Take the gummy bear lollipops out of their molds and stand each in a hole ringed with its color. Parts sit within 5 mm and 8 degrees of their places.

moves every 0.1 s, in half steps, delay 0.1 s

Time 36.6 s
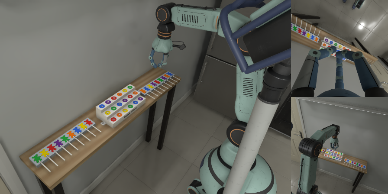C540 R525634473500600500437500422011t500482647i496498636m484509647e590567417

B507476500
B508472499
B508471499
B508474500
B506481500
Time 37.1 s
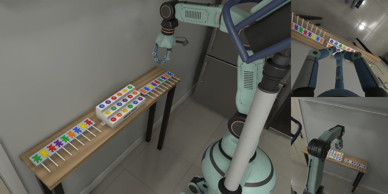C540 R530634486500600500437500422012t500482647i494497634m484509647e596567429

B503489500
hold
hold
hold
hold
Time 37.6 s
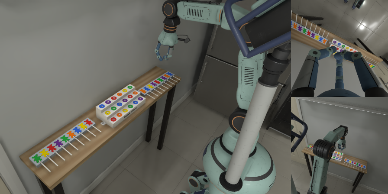C540 R532634491500600500437500422012t500482647i494497634m484509647e598567434

hold
hold
hold
R499510506499506498500
R499522513499514498500
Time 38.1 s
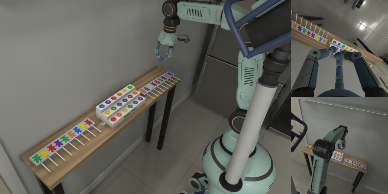C540 R532634491500600500437500423012t500482647i494497634m484509647e597567435

R496530517499524498500
R496532517499534498500
R497536518499544498500
R498538523500552500500
R496540524502554499500
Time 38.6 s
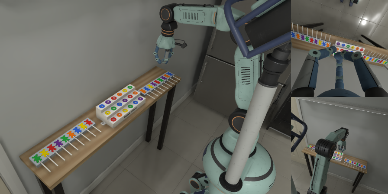C540 R532643496501600498416500445012t500482647i494497634m484509647e594569439

R495540522502556499500
R497540521502556499500
R496540524503556501500
R497544525500556500500
R495548527500554500500
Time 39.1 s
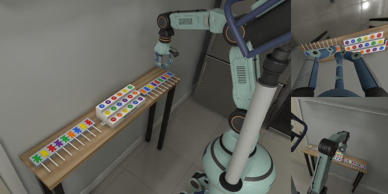C540 R530653501501600499400501490012t500482647i494497634m484509647e590571443

R495554529502554499500
R494558532501556497500
R494564535499556498500
R492572540499554498500
R493580542501556497500
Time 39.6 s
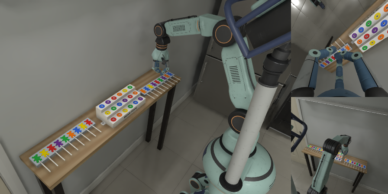C540 R529670511502600497411503546012t500482647i494497634m484509647e582579454

R493582545501556497500
R493576542501556497500
R493570538503554498500
R494562532504554500500
R496554528504556500500
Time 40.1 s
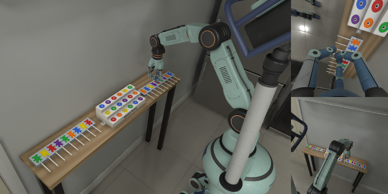C540 R527689521503600496443505582012t500482647i494497634m484509647e576589464

R498552527506556501500
R497548525504554502500
R495544522504554502500
R496544519504554502500
R496540517504550502500
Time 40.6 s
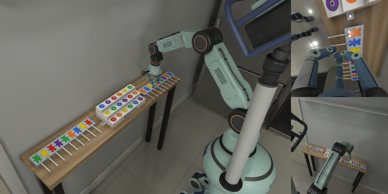C540 R526703528501600498491502600012t500482647i494497634m484509647e572597471

R498536515504544502500
R499532510503532501500
R500526507500522500500
R499516503500512500500
hold
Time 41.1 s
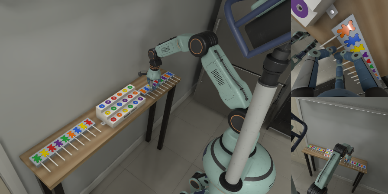C540 R525713532500600499528500596012t500482647i494497634m484509647e570603475

hold
hold
R501512502
R500526504
R499530503
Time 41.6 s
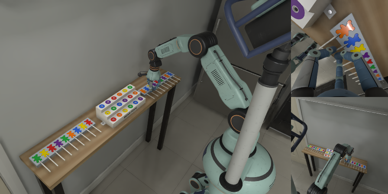C540 R525715532500600500528500596012t500482647i494497634m484509647e569605476

R500526500
R500518500
R500514500
hold
hold
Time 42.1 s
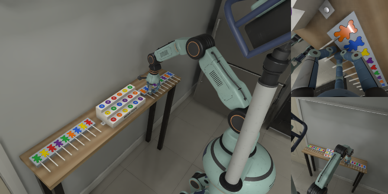C540 R525720532500600500528500596012t500482647i494497634m484509647e568607477

hold
Rt500511499m507496500
Rt500514497m511494496
Rt500514496m512494495
Rm513493493
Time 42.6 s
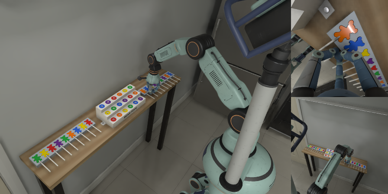C540 R525720532500600500528500596002t500491646i494498634m490506646e568607477

Rm513492492
Rt500513493
hold
hold
Rm511491492
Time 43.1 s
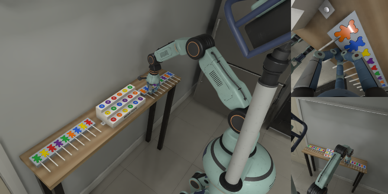C540 R525720532500600500528500596001t500492646i494499633m492507646e568607477

hold
Rm510490492
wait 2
R502492499
R502482499
R500468500
R496456498502498503500
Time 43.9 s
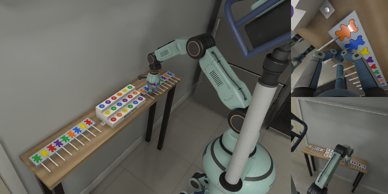C540 R525718532500600500528500596000t500492646i493499633m492507646e569605476

R482446483514498515500
R465444463524500527500
R442446442530498536500
R428452430532496539500
R423458426533496541500
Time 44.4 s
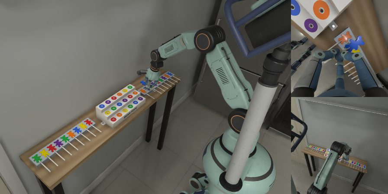C540 R515704523478596518528489595000t500493646i493499633m492507646e574588461

R420460425533496541500
R417462424533494541500
R417464424533494541500
R413466422535496541500
R413468422534496540500
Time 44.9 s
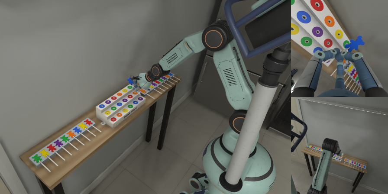C540 R495694506447575540531473591000t500493646i493499633m492507646e574581449

R413474422534496543500
R413478422534496543500
R413486422535496541500
R414492427534498540500
R419500431532498539500
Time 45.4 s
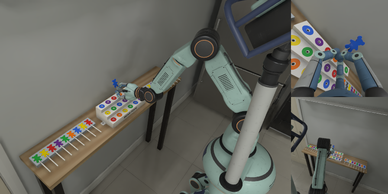C540 R469686483424530557543458580000t500493646i493499633m492507646e554592437

R431506442527498535500
R447510457520500528500
R463512476512500519500
R481508488506500510500
hold
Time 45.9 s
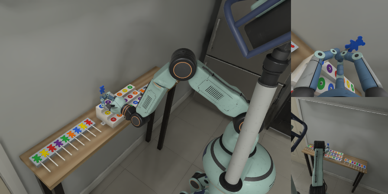C540 R454687471420501560554456572000t500493646i493499633m492507646e540608432

hold
R500502500
hold
hold
R498500501
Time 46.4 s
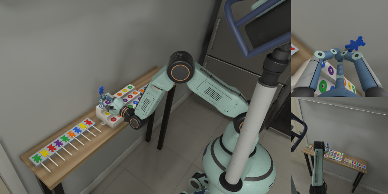C540 R454687470420499560554456571000t500493646i493499633m492507646e540609432

hold
hold
hold
R498502501
R499508503498500501500
R499512503498500504500
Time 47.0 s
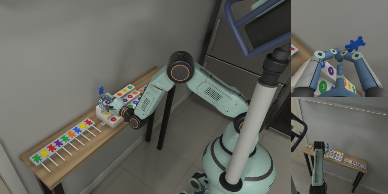C540 R454687471420499560554456572000t500493646i493499633m492507646e540609432

R498510504
R499510506499500503500
R499510506499500503500
R499510503
R500510500
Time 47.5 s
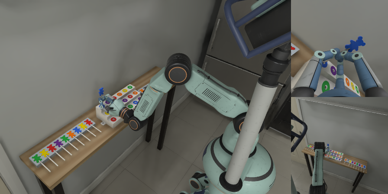C540 R453690472420498560555458572000t500493646i493499633m492507646e538612433

R500512500
R500512500
R500512500
R500512500
R500512500
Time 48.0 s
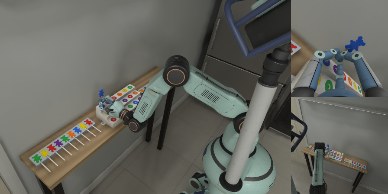C540 R453694472420498560555458572000t500493646i493499633m492507646e537615433

R500510500
R500510500
R500512500
R500510500
hold
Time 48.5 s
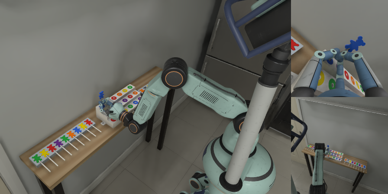C540 R453697472420498560555458572000t500493646i493499633m492507646e536618433

hold
hold
hold
Rt500496499m495503499
Rt500492499m494504500
Rt500492498m494504499
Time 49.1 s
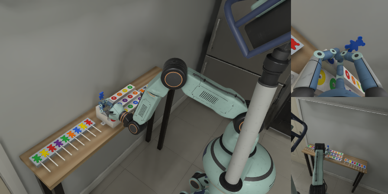C540 R453697472420498560555458572006t500489645i493497633m489509645e536618433

Rt500493501m493503501
Rt500497501m497500501
Rt500499502m499498502
hold
hold
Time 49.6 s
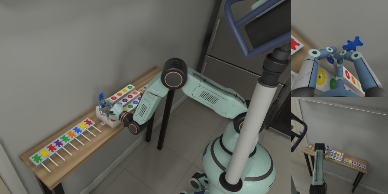C540 R453697472420498560555458572012t500483646i494497634m484509647e536618433

hold
hold
R507498496498500497500
R514496489493500493500
R522490482488500484500
R533488481482500476500
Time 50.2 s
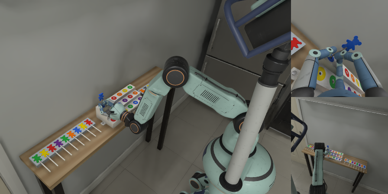C540 R456696470420506560553458574012t500483646i494497634m485509647e538612432

R550490509480500472500
R565496540482500471500
R576502565482504471500
R580508575480506472500
R581510579477508472500
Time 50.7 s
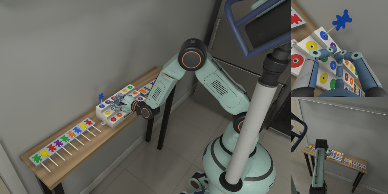C540 R474697481427537558543460580012t500483646i494497634m485509647e553594439

R582512581475508468500
R584514582473506468500
R583514580470504467500
R582514581468504464500
R583516583467502462500
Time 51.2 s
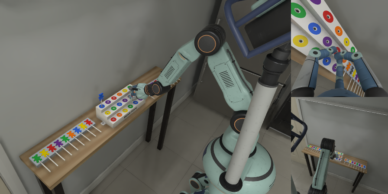C540 R497701503446570547536469588012t500483646i494497634m485509647e570584449

R581518584464500461500
R579518585464500461500
R581520588465500463500
R581524588468500464500
R578524590469500463500
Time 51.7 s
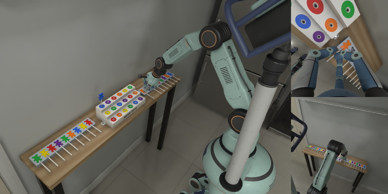C540 R517706523472593523529485595012t500483646i494497634m485509647e576586460

R570524586473500468500
R566526579476502473500
R557526568482502478500
R539524551488502484500
R525522532494502490500
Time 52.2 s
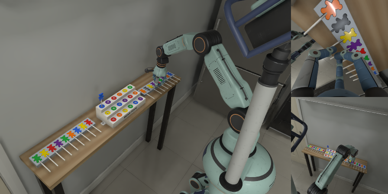C540 R536713545498600501527500596012t500483646i494497634m485509647e576606481

R510514512
hold
R500500500
hold
R498502501
R498514501500502500500
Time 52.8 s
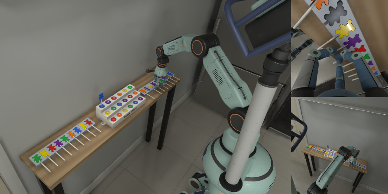C540 R537715547500600500528500596012t500483646i494497634m485509647e576608483

R498526501
R500526500
R500518500
R500510500
hold
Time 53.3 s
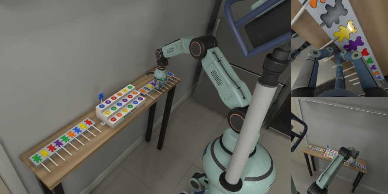C540 R537720547500600500529500596012t500483646i494497634m485509647e575611485

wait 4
R502498499
hold
hold
hold
Rt500514497m510494496
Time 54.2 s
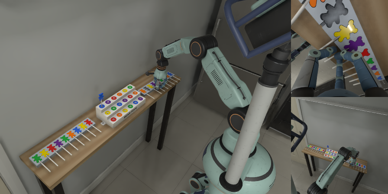C540 R537720547500600500529500596012t500483646i494497634m485509647e575611484

hold
Rt500513496m510494496
Rm509494496
Rm510493495
Rm510492495
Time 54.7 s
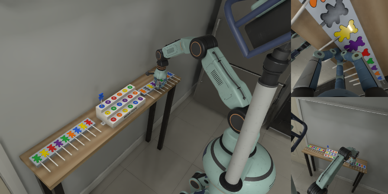C540 R537720547500600500529500596002t500491646i494498634m491507646e575611484

Rt500513494
hold
hold
hold
R498492501m509491494
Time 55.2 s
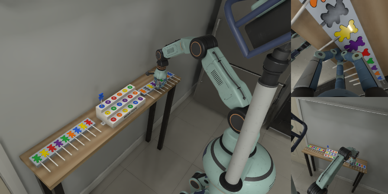C540 R537720547500600500529500596001t500493646i494499634m492507646e575611484

R498482501
R498468501
R494458499503502501500
R478452481514502510500
R456448457527500523500
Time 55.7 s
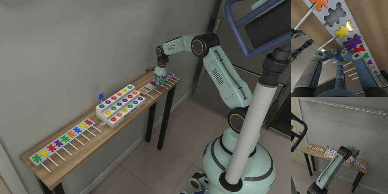C540 R536713547498600502529498596001t500493646i493499634m492507646e576607483

R437454433534498531500
R421462420537498536500
R415470417537496536500
R413474418537494536500
R413474418536494539500
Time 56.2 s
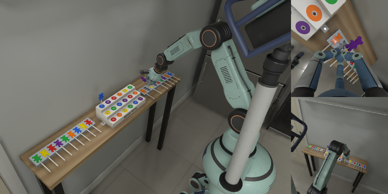C540 R516702528469589533531477592001t500493646i493499634m492507646e577587463

R413474418534494540500
R410474417534494540500
R411474419535494541500
R411476419535494541500
R411476422534492543500
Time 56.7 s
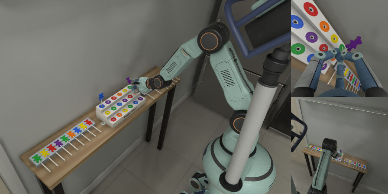C540 R492694506439557555538461584001t500493646i493499634m492508646e570584450

R407480424532492544500
R407484426532492544500
R411490430528492541500
R424494444523494537500
R441500459518496529500
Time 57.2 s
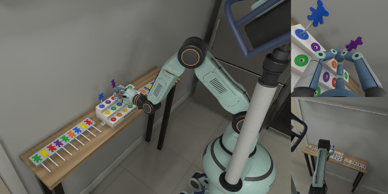C540 R466688485421510560551456574001t500493646i493499634m492508646e548601441

R459506476512498519500
R476506489506498510500
hold
hold
hold
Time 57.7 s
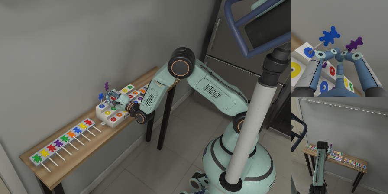C540 R461689481420500560554456572001t500493646i493499634m492508646e542608439

hold
hold
R498502501503500501500
R498506504509500504500
R496512505512500504500
R497512502
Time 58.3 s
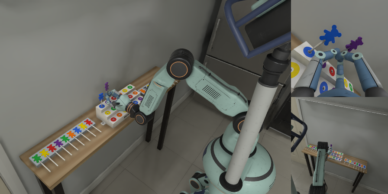C540 R460690482420495560555454570001t500493646i493499633m492508646e541612440

R499512498
R501510497
R502510499
R502512499
R503512498
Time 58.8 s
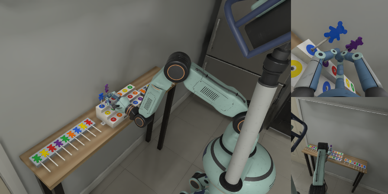C540 R460693482420495560555453569001t500493646i493499633m492508646e539614440

R503510498
R503510498
R502510499
R500510500
R500510500
